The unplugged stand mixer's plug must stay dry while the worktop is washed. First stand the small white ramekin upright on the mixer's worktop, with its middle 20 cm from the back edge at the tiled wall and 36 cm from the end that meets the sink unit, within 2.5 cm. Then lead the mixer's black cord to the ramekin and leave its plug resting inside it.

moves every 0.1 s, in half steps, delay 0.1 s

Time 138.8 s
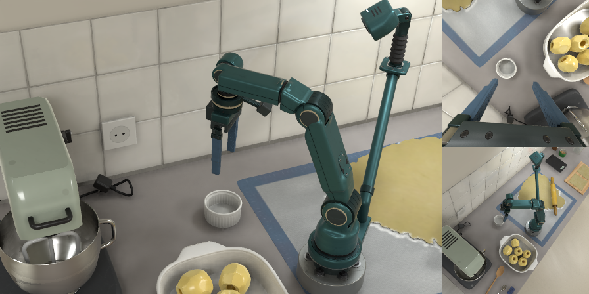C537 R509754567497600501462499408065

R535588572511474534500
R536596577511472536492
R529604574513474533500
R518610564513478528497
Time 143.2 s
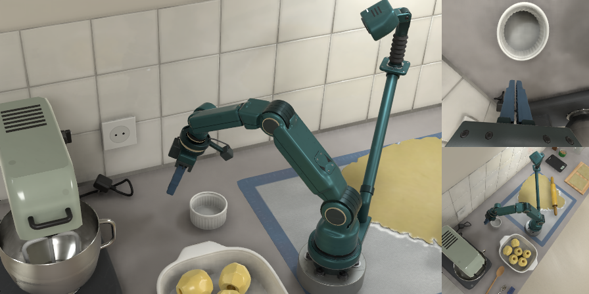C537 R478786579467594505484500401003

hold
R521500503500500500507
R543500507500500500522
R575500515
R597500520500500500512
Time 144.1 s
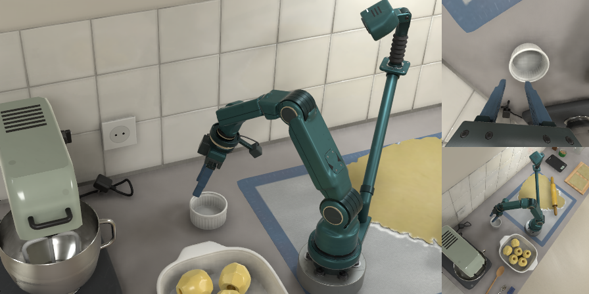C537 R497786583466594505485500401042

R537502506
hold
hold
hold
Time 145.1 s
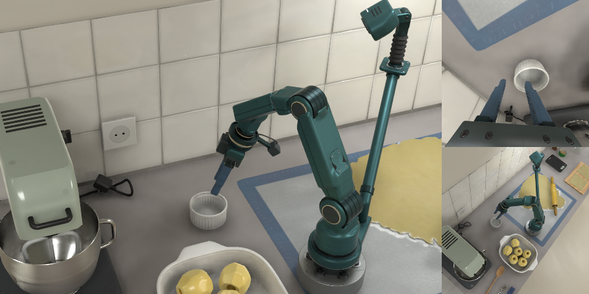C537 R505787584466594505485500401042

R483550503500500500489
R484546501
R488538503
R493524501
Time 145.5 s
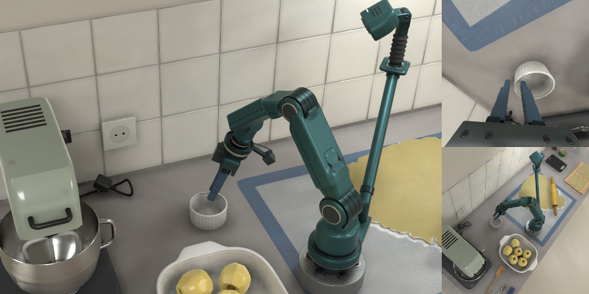C537 R502795585466594505485500401022

hold
hold
R500502500500500500478
hold
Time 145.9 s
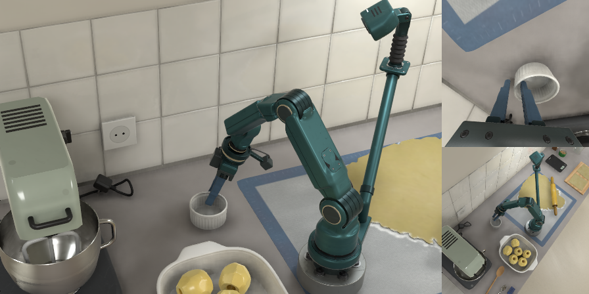C537 R501797585466594505485500401022

hold
hold
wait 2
R490480498
R474460494
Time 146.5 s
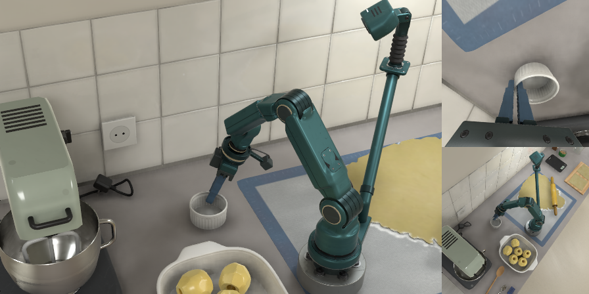C537 R501798585466594505485499401006

R446446488
R418446481
R397460475
R385476472
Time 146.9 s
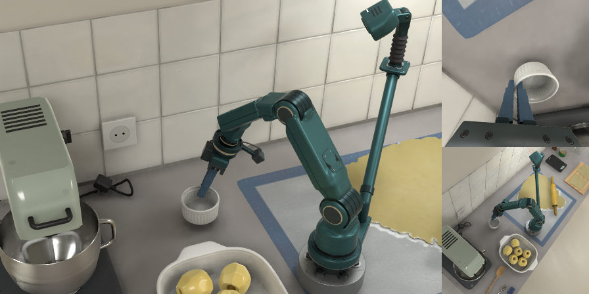C537 R495791583467594505485500401006

R379488471
R377496470
R381508470
R389518472
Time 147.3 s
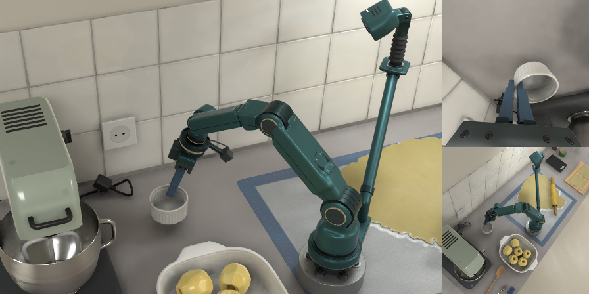C537 R476788579467594505485500401006

R411528478
R437532483
R465524490
hold
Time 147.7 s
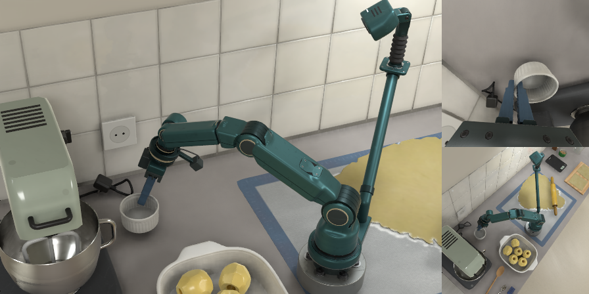C537 R460792575467594505484500401006

R494504499
hold
hold
hold
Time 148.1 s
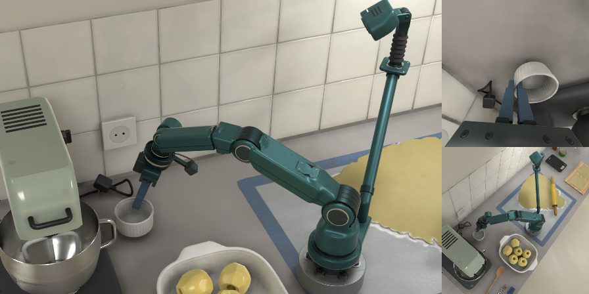C537 R458793574466594505485500401006

R498508499
R498516499
R496522498
R496522498500500500524
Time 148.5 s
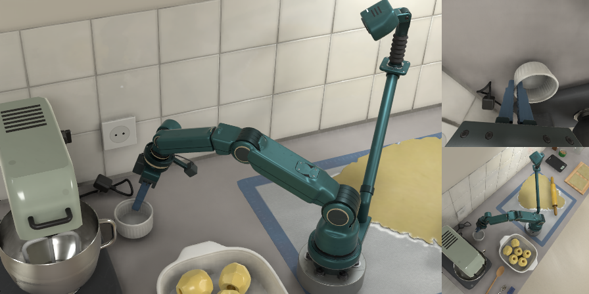C537 R458795574466594505485500401006

hold
hold
R500504500
hold
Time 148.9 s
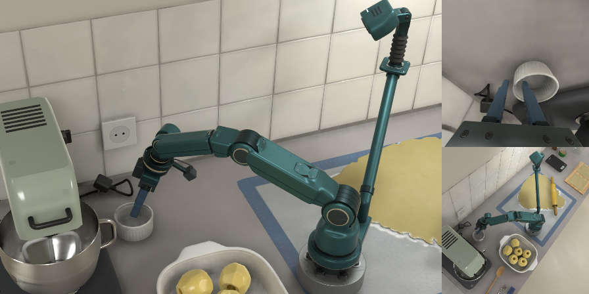C537 R458797574466594505485500401030

hold
hold
R504476500
R506454501499500502504
R498434513502502510500
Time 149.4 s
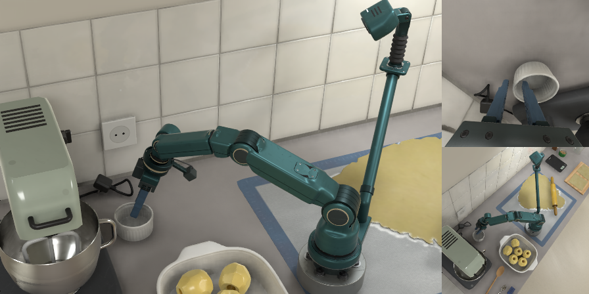C537 R458797574466594505485500401030

R488432525505502522506
R474446541506502534500
R463464551509502542506
R455486558509502546500
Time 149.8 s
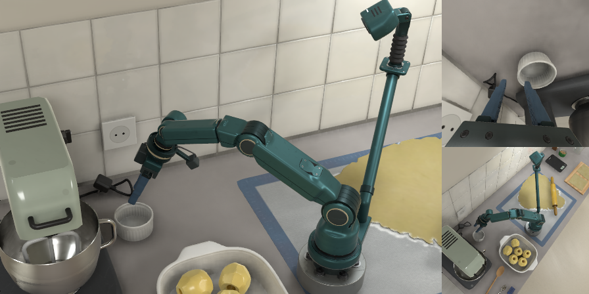C537 R456787577457590507484500401040

R453502562510504549505
R455518563510504549500
R457530562510504549503
R464534556511504543500
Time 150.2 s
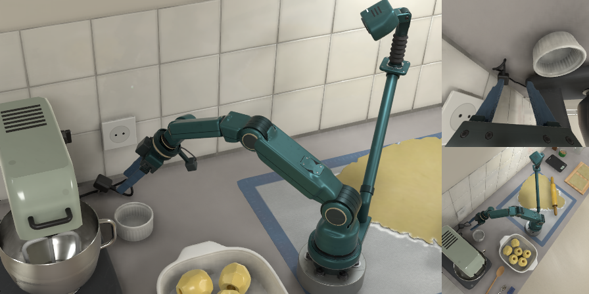C537 R449786586435575511483500401051

R471530548510506536500
R480520533507504523500
hold
hold
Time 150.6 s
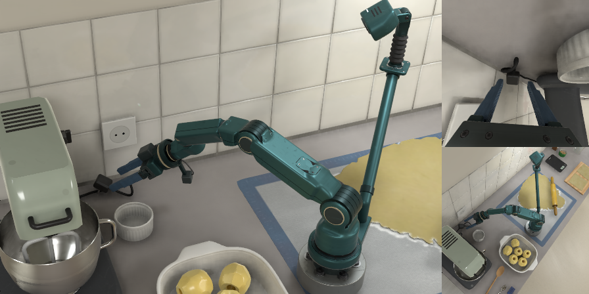C537 R444791594421559516480501402054

hold
hold
hold
R488508503
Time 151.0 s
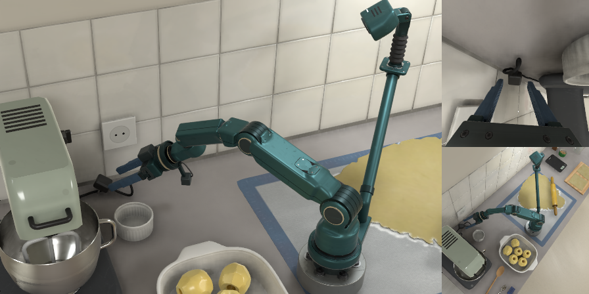C537 R443791595420558517480501402054

R473518505
R462528506
R456532508
R461528508
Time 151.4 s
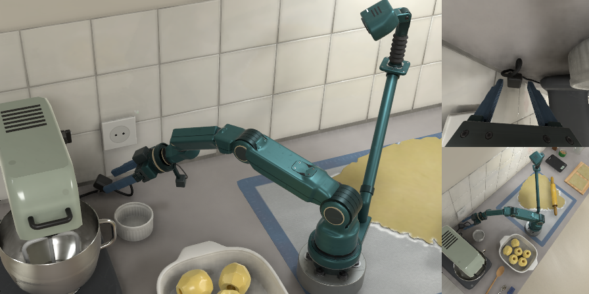C537 R439794596420558516480501402054

R468522507
R480514506
hold
hold
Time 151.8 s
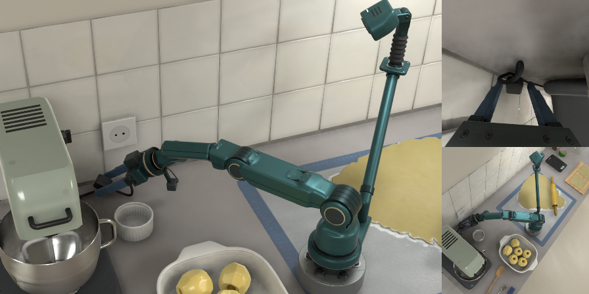C537 R434798597420558516480501402054

R500500500500500500460
R500500500500500500460
R500500500500500500470
hold
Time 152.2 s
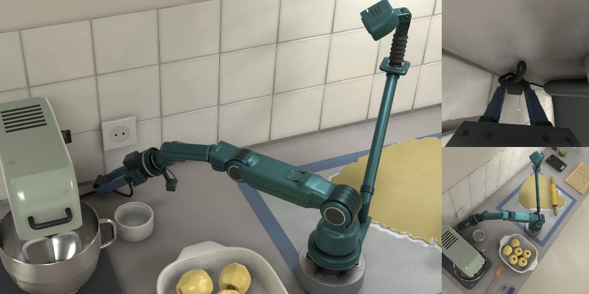C537 R434798597420558517480501402035

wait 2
R504478495504496497500
R507456490507490494500
R511434481511482492500
R515428474515474487500
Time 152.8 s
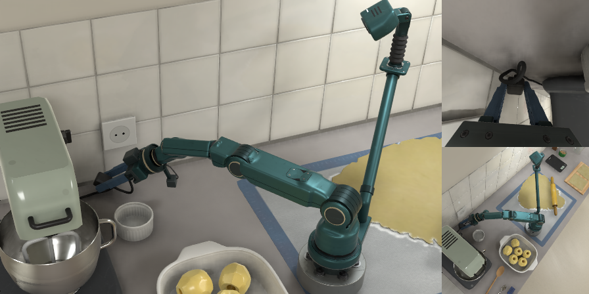C537 R434794596421559516483503401035

R516436470518468484500
R519452469522464482500
R520468467525462481500
R520480467525460481500
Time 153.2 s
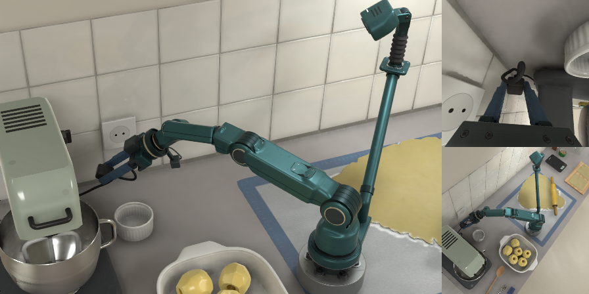C537 R437785591424564508501514401035

R520488467525460481500
R521492470523460480500
R521496470523462480500
R521498470523462480500
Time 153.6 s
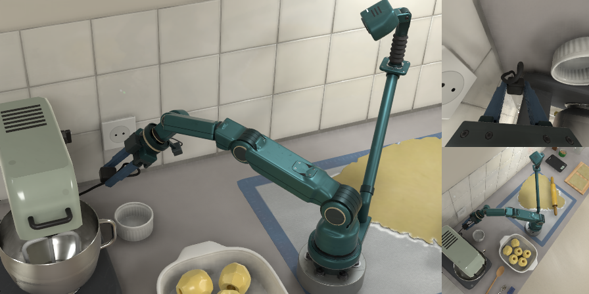C537 R440782586430572501525526407035

R521498470525462481500
R521498470525462481500
R523500471525462481500
R523500471523462480500
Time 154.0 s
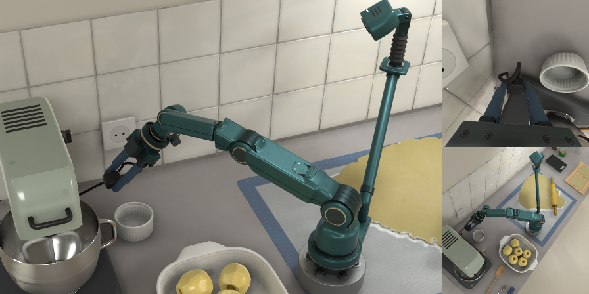C537 R444782581439579498547534419035

R523500471523462480500
R523502471523462480500
R523502471523462480500
R523504471525460481500
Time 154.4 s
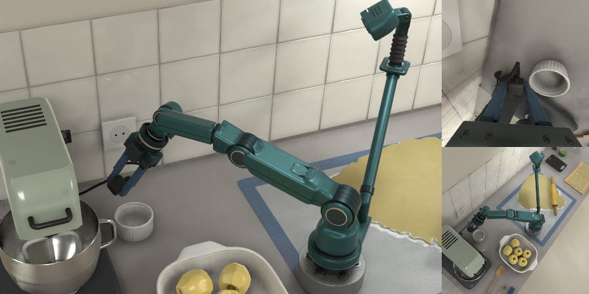C537 R447783576449586496567537436035

R522502473525460481500
R523504471525462481500
R523504471523462480500
R523504471523462480500
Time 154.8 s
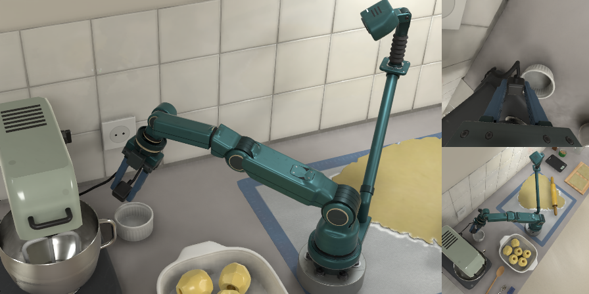C537 R451783572459591498583536458035

R524504472523462480500
R524504472525462481500
R522504473525462481500
R521504475522466482500
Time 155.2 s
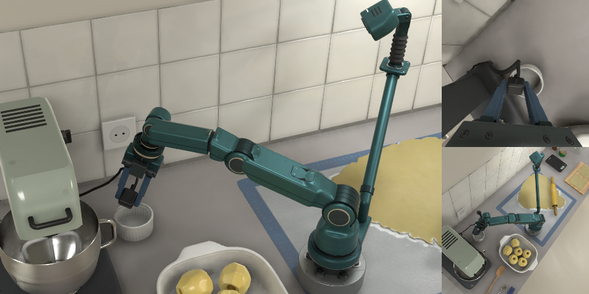C537 R454784567469595503593531481035

R515502483515476487500
hold
hold
hold
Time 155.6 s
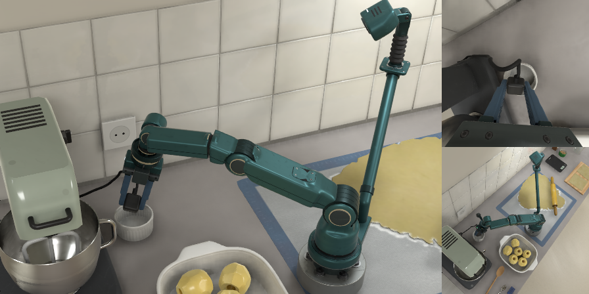C537 R457785564475597507597525496035

hold
R500514500
R500530500
R500544500
R500548500
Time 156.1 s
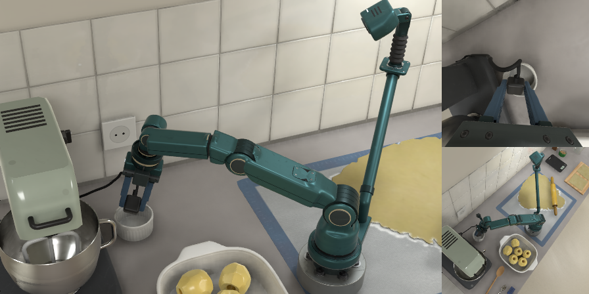C537 R457787564475597507597525496035

R502546501
R502540501500500500510
R500526500500500500507
R500514500
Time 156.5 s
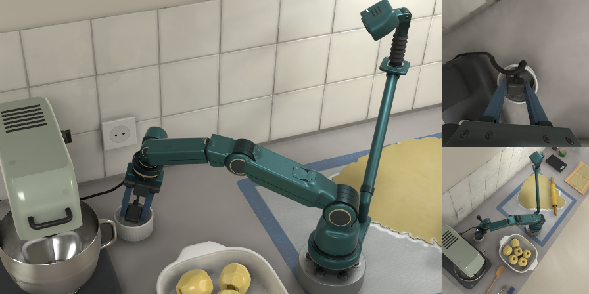C537 R457794564475597507597525496037

hold
hold
hold
hold
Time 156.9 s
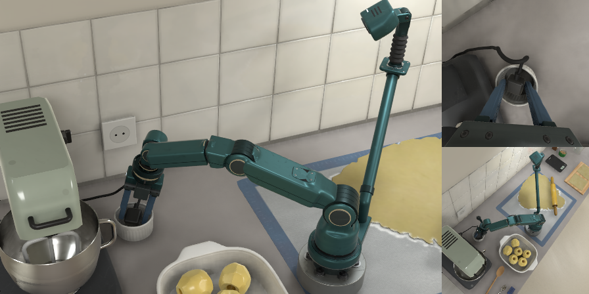C537 R457796564475597507597525496042

R503486499
R505470498
R508452497
R510440498500500500509
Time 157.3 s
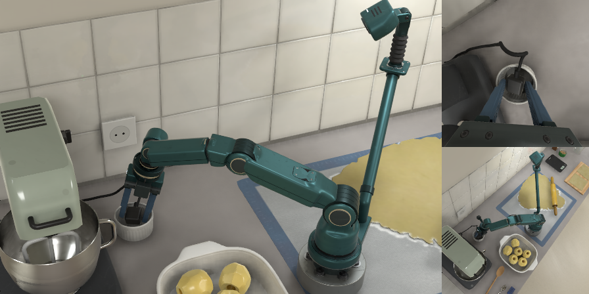C537 R457793564475597507597525496043

R511424496
R513410495500500500523
R515402496
R516406494500500500505
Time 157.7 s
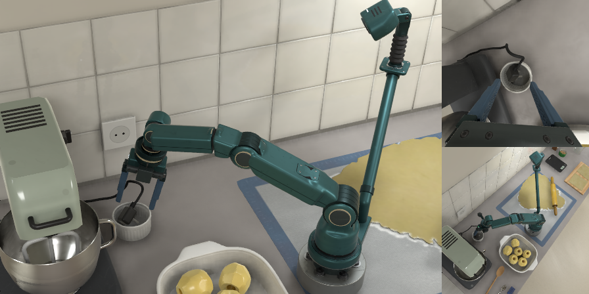C537 R459781564475597507597525496066

R513422495
R511444496
R507468499
hold
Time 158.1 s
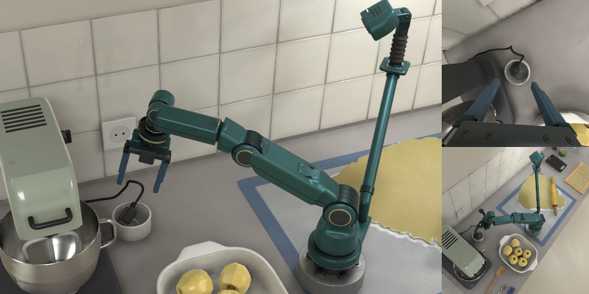C537 R461769563475597507597525496071

hold
hold
R500500500
hold
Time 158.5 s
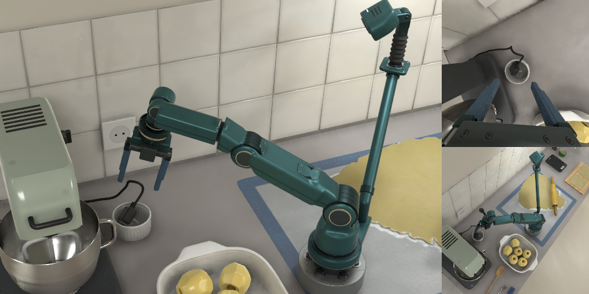C537 R462768563475597507597525496071

hold
hold
hold
hold
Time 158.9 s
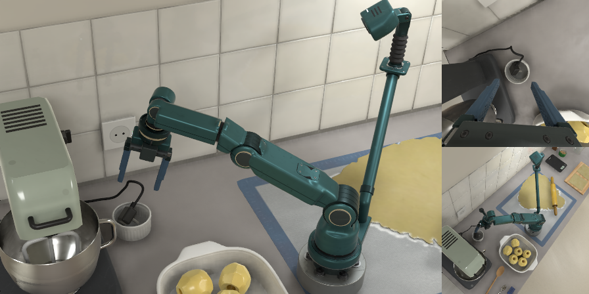C537 R462768563475597507597525496071

hold
hold
hold
hold
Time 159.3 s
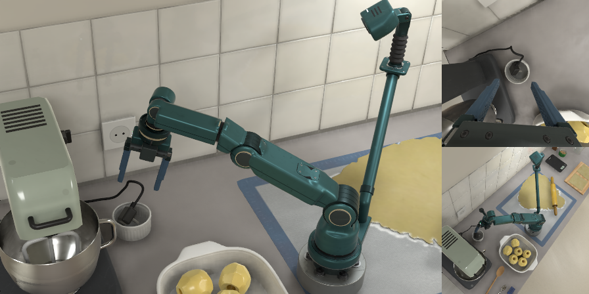C537 R462768563475597507597525496071

done
